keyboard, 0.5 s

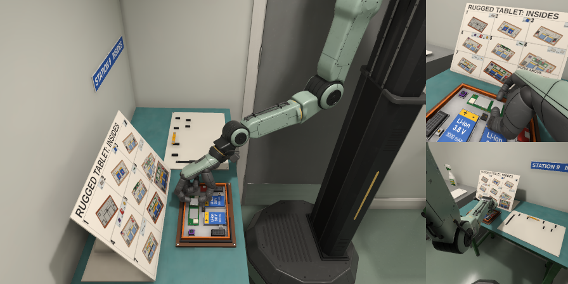R -42 743 640, -3 89 -46, -100 -5 -3, 10, tips 23 35 129, 24 74 131, 8 54 75, -14 52 67. Camera 761, 2 61 79, 100 -3 0

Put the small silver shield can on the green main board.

> a1 f8 w1 q1 x10 thumb 0 -1 1
